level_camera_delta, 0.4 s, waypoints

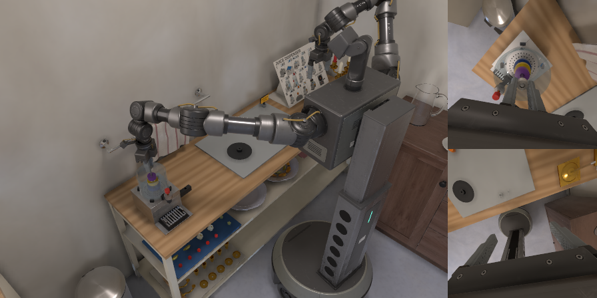R 422 919 1576, 0 100 0, 79 0 61, 110. L -359 1095 1131, 0 100 0, 22 0 98, 21. Base. Camera 2094, -2 66 75, 100 4 0

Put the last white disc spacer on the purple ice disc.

R499500500 L500533500500500500494 B500500500
